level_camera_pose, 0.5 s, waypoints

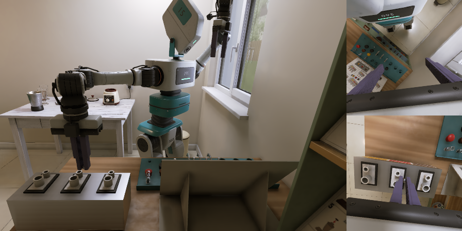R -270 351 486, 1 100 2, 100 -1 6, 10. L 246 -7 1023, 0 100 0, 59 0 81, 128. Base. Camera 539, 2 33 94, 100 -5 0
R433588371501600502600499506010 L562498506500600500559500581128 B500500500

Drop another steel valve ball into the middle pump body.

R427591364500600501600500506000 L561498506500600500559500581128
